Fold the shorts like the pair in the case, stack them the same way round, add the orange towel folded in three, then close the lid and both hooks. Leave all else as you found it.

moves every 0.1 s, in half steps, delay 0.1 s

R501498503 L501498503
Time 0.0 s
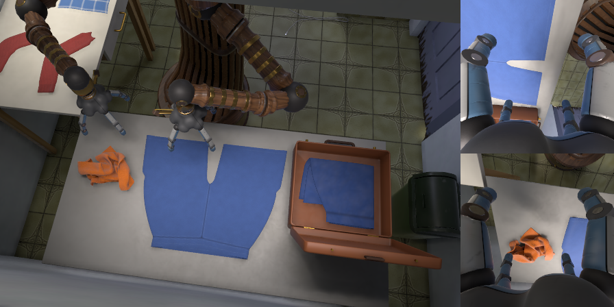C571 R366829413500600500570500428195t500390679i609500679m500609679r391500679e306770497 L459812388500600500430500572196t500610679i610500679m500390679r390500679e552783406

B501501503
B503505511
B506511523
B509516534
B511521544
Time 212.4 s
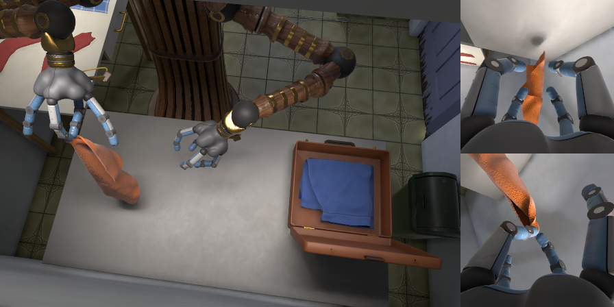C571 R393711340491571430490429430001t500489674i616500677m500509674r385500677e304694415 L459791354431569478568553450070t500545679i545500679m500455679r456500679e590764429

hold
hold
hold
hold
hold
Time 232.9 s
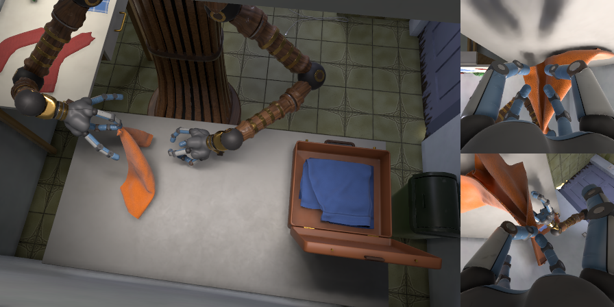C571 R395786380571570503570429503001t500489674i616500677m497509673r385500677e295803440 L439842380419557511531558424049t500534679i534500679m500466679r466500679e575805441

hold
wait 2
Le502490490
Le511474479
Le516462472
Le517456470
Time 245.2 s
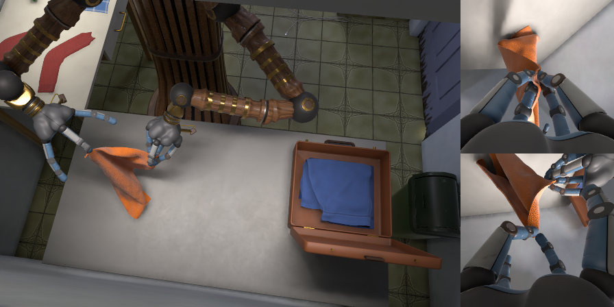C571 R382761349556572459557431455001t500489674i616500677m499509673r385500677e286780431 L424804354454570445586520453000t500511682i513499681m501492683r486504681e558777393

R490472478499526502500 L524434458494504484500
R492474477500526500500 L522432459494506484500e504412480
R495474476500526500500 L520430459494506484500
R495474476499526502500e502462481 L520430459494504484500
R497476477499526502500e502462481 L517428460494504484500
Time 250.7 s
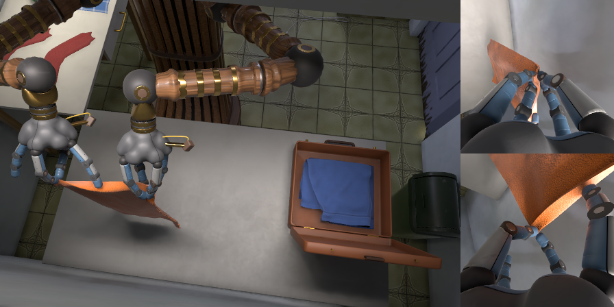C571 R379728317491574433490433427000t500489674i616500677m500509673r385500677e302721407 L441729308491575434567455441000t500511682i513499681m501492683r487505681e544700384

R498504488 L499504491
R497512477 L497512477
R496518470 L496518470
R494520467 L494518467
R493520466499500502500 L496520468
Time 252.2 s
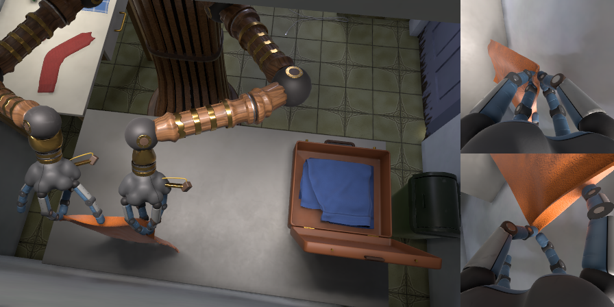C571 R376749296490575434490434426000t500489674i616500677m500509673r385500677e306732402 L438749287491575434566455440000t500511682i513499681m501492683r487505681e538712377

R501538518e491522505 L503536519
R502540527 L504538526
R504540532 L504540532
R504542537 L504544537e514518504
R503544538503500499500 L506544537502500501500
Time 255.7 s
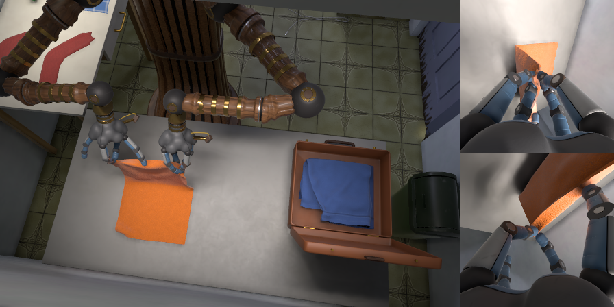C571 R385816361493586450488450414000t500489675i616500677m500508673r385500677e291773421 L447816352493586449566466433000t500511682i513499681m501492683r487505681e555745383

R508550558509500499500e499530517 L506550557510500498500
R507548555509502499500e498526514 L507548555509500499500
R506548553509500499500e499528517 L508548553509500499500
R506546553509500499500e498530519 L508546551508500497500
R508544553509500499500e499528517 L506544553508500497500
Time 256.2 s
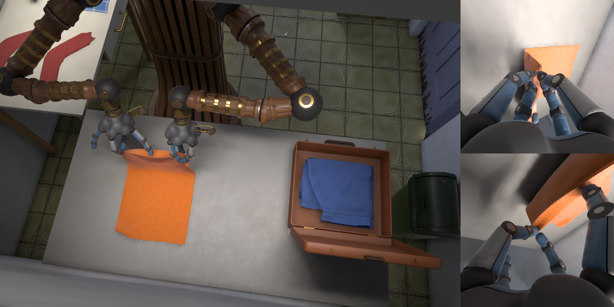C571 R387831377493590457488457411000t500488675i616500677m500508673r385500677e291783427 L450832368494590457565471430000t500511682i513499681m501492683r487505680e556756384

R507544551509500499500e501528518 L505544550507500499500
R506542548507500499500e498526519 L506542548507500499500
R506540546507500499500e498524519 L507540544507500499500
R505540544507500499500e501522518 L507540544507500499500
R506538542507500499500e499520517 L506538542507500499500
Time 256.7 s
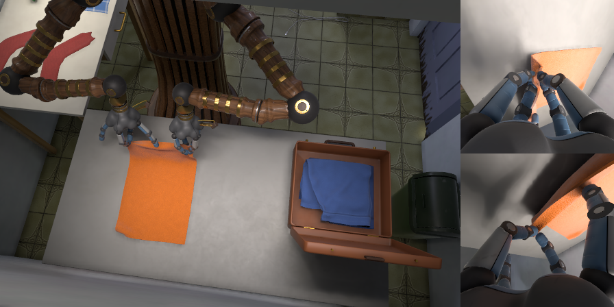C571 R389843390494593463488463408000t500488675i616500677m500508673r385500677e291790432 L451844381495593462565474428000t500511682i513499681m501492683r487505680e555765386

R504536541507500499500e502518516 L504536541507500499500
R505532539507500499500 L505532539506500501500
R504530537506500501500 L506532537504500500500
R505530535504500500500 L504530537505500498500
R505528535505500498500 L503528534505502498500
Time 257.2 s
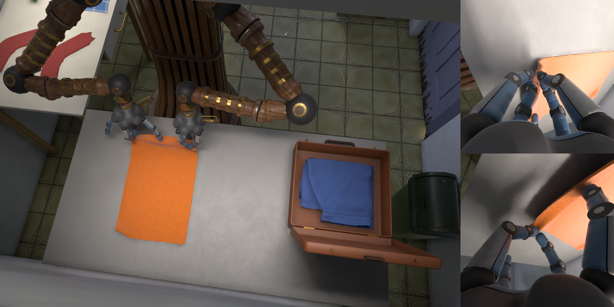C571 R390853400495595468487468406000t500488675i616500677m500508673r385500677e291796437 L453853391496594467565478427000t500511682i513499681m501492683r487505680e555772388

R502526531504500500500 L503524529504502500500
R502524527504500500500 L505524528504500500500
R504522526504500500500 L504522526504500500500
R504518526504500500500 L503520523504500500500
R503518523 L503518523
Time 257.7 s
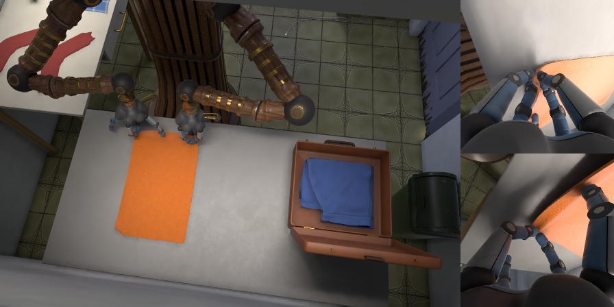C571 R391859408495596472487472405000t500488675i616500677m500508673r385500677e292799440 L454860398496596471565480426000t500511682i513499681m501492683r487505680e555777390

R501514518503500499500e498502504 L502514520503500499500
R502508512e498498499 L502508512
L500502504
hold
hold
hold
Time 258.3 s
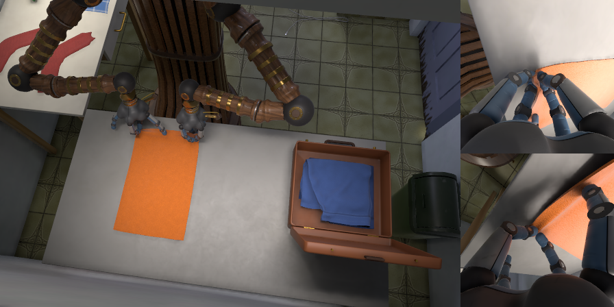C571 R391862410496596473487473405000t500488675i616500677m500508673r385500677e292800441 L454862401496596472564481426000t500511682i513499681m501492683r487505680e554778390

hold
R499500502
L500500500
R499500502
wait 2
Rt500512492i503500499m500484488r497500499 Lt500477484i468501476m499537475r532496477
Rt500497499i514500493m500502498r485500493 Lt500502495i502501496m499508493r501496493
Rt500479503i517500491m500524505r481500490 Lt500534499i536502500m499472499r464496500
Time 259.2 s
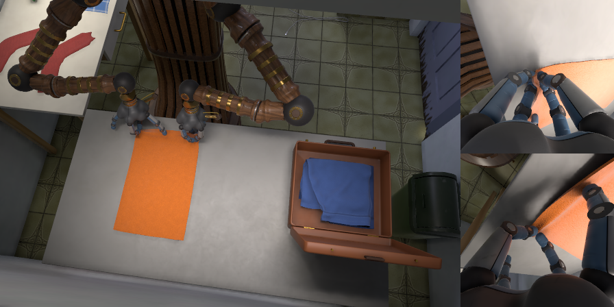C571 R391862410496596473487473405000t500488675i618500676m500508673r383500676e291800441 L454863400496596472564481426000t500511681i513499680m501491683r487505680e554778390

Rt500478503i520500487m500531506r479500487 Lt500547500i543501500m499448496r453495500
Rt500478504i516500489m500527506r484500488 Lt500545500i537501500m500446497r456496501
Ri513500490r489500491 Lt500522498i524500499m500467497r477499499
Rt500495501m500505501 Lt500506498i512500499m500487499
Rr495500496 Lr498500500
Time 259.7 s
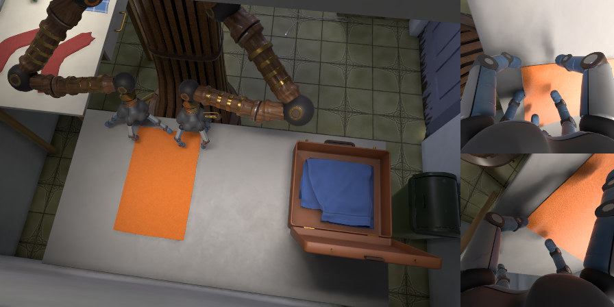C571 R391862410496596473487473405059t500460679i646500658m500539679r357500660e291800441 L454863400496596472564481426105t500563679i560500679m500439679r438500679e554778390

hold
Rr498500498
hold
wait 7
R499496502 L499496502502500501500
R499492502502498501500 L499490502
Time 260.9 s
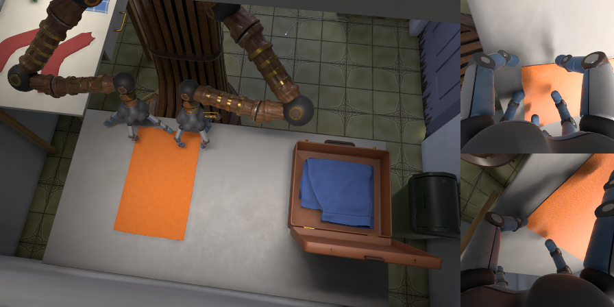C571 R391862410496596473487473405059t500460679i646500658m500540679r354500657e291800441 L454862400496596473564482426105t500562679i562500679m500438679r438500679e555778390

R500488500504496500500 L501486503504500500500
R500486500505494498500 L501484503506500501500
R499482502505492498500 L500480500508502501500
R500478500507492499500 L500478500508502501500
R500478500507492499500 L501476498508500501500
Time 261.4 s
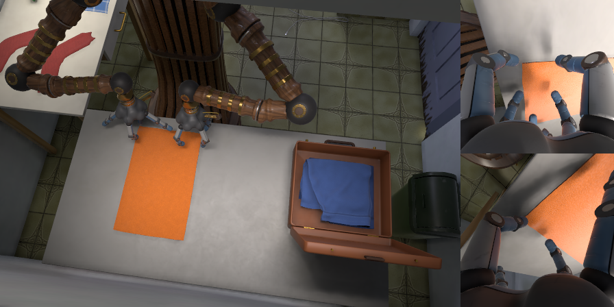C571 R391858410498597477492477403059t500460679i646500658m500540679r354500657e290797440 L454858401495597478564486424105t500562679i562500679m500438679r438500679e556775390

R498478499509490499500 L501474498511500500500
R498476499510488498500 L501474498511502500500
R499474497508484497500 L501474498510502502500
R498474495508478497500 L500474496511502505500
R496476489506470496500e479456493 L499474491511502505500
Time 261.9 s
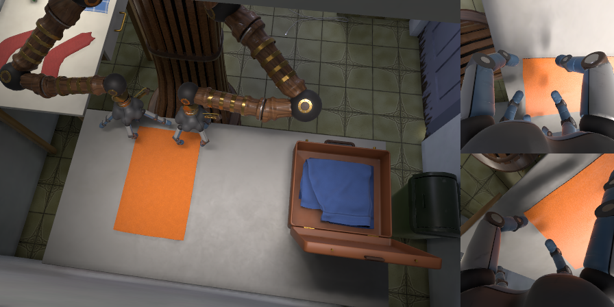C571 R391851409503599486507486401059t500460679i646500658m500540679r354500657e288791438 L454851400493599489563495423105t500562679i562500679m500438679r438500679e560768391

R496478483504466495500 L501476483509502504500
R494476478504466495500 L499476478508504506500
R493478475506468496500 L498480475508504506500
R494480473504470495500 L498482475508502506500
R493484475504472495500 L498484473507502505500
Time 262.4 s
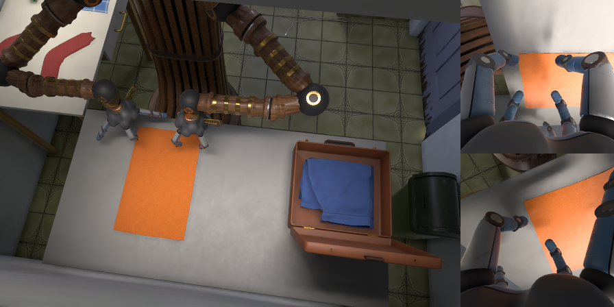C571 R390846404509599492534490407059t500460679i646500658m500540679r354500657e284781436 L454846395489599496561504421105t500562679i562500679m500438679r438500679e564763392

R492486477503476497500 L499484478506502502500
R494486478503480497500 L500488480506500502500
R496490483502484496500 L498490484505500504500
R498494490501490498500 L500492489
R499496497
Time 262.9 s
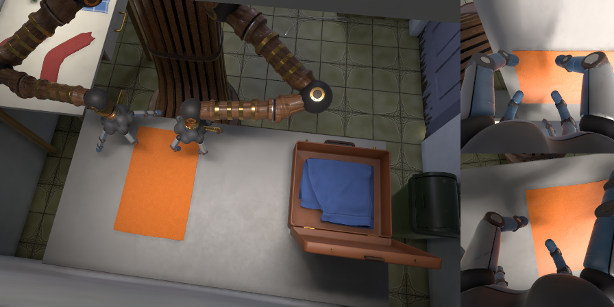C571 R389842398514599498552491415059t500460679i646500658m500540679r354500657e282775435 L453842389486599502560510421105t500562679i562500679m500438679r438500679e566760394

hold
L499500502
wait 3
Rt500490503i495500503m500510503r505500504
Rt500471506i484500511m500533506r516500512
Rt500450503i478500514m500553503r528500517
